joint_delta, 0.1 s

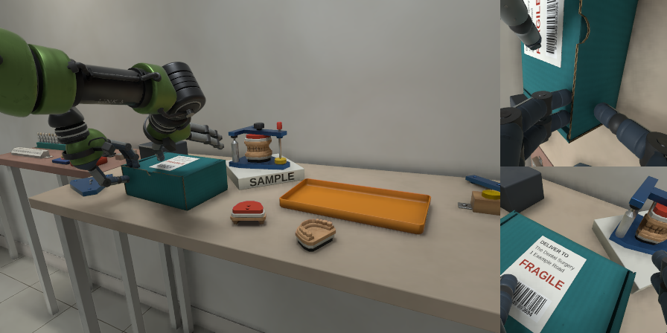R joints 0 2 81 55 -70 19, 598 -97 119, 77 30 -57, 49 -84 22, 126, tips 0 -75 145, 12 74 147, -12 74 146. L joints -31 -2 87 -4 -77 31, 511 30 74, 75 -1 -66, -66 0 -75, 22, tips 0 19 145, 12 -20 147, -12 -20 147. Torso joints 827. Base. Camera 62 -630 287, 80 54 -29, 54 -84 -6

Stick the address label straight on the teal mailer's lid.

R483579406504522496500t500500500i500499500m500500500 L502503493504497497485t500500500i500509498m500509498 B500500500
